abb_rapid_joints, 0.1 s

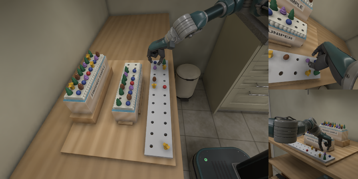R joints 106 91 -113 118 -130 63 -113, 478 -424 75, 5 -3 -100, 88 -47 6, 14, tips 15 26 125, 15 67 125, 7 43 74, -10 40 65, -21 39 60. Torso joints 667. Camera 549 145 518, 7 -66 -75, -100 1 -10
MoveAbsJ [105.5,90.6,-113.0,117.6,-130.4,63.3,-113.5], vmax, fine, tool0;
g_MoveTo 14.2;
Set_thumb [15.3,26.1,124.6];
Set_index [14.9,67.1,125.4];
Set_middle [6.7,43.5,73.7];
Set_ring [-9.5,39.8,65.4];
Set_little [-21.0,39.2,59.6];
Set_torso [667.3];

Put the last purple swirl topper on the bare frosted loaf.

MoveAbsJ [103.3,90.2,-114.3,117.1,-133.0,60.8,-111.1], vmax, fine, tool0;
g_MoveTo 14.4;
Set_thumb [15.4,25.8,124.6];
Set_index [14.8,66.7,125.3];
Set_middle [6.6,43.6,73.6];
Set_ring [-9.6,39.8,65.0];
Set_little [-21.6,39.2,59.5];
